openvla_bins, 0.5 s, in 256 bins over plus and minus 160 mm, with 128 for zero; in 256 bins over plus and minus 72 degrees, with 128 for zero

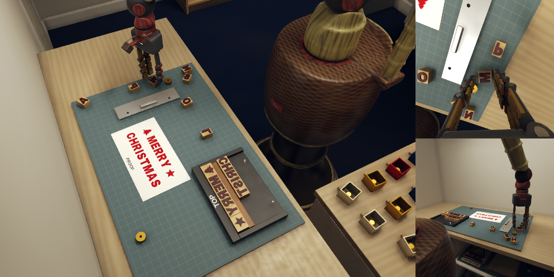R -190 -222 1203, 0 60 80, -79 -49 37, 44. Base. Camera 887, 0 -60 -80

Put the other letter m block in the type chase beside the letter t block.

128 132 133 128 128 128 86 128 128 128
